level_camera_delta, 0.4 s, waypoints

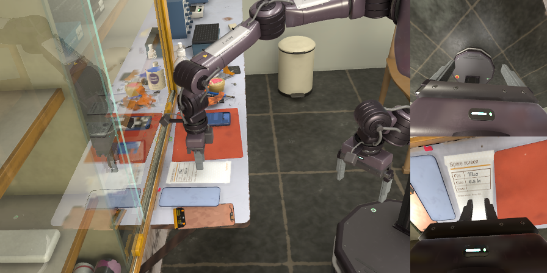R -84 772 955, 0 100 0, 10 0 100, 27. L 333 760 797, 0 100 0, -66 0 75, 110. Camera 1555, -5 58 81, 100 9 0

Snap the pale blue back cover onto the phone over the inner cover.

R485499424499499500558 L500500499
